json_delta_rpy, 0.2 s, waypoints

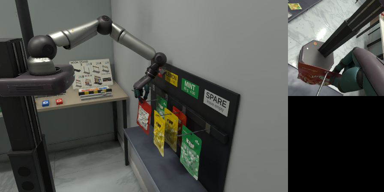R 505 79 1098, 5 2 -100, -96 -28 -5, 0, tips 15 38 124, 16 53 126, 6 44 70, -10 40 62, -22 39 57. Camera 438 -947 1522, 7 93 -36, 100 -8 0

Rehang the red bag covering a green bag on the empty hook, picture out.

{"arm": {"position": {"x": -24.7, "y": -6.8, "z": 12.0}, "rotation": {"roll": -0.9, "pitch": 2.1, "yaw": -0.3}, "thumb": {"thumb_x": 1.2, "thumb_y": 4.2, "thumb_z": -1.3}, "index": {"index_x": 0.8, "index_y": -4.6, "index_z": -1.6}, "middle": {"middle_x": 0.0, "middle_y": 0.0, "middle_z": 0.5}, "ring": {"ring_x": -0.1, "ring_y": 0.2, "ring_z": 0.5}, "little": {"little_x": 0.4, "little_y": -0.1, "little_z": 0.3}}}
